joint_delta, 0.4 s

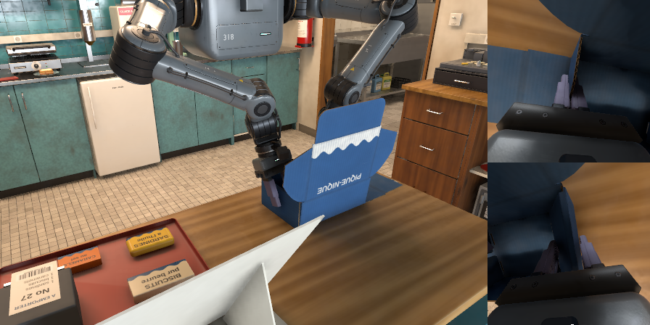R joints 76 35 -112 112 -51 -39 -22, 427 -113 53, 34 11 -93, 0 -99 -12, 43. L joints 88 18 -133 107 -44 -40 -8, 452 115 30, 45 0 -89, 0 -100 0, 6. Torso joints 557. Base. Camera 1086 -636 537, -78 47 -41, 53 85 -2

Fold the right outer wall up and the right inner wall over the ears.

R493448475456451479539460 L489496489499518473493494 T501 B500500500
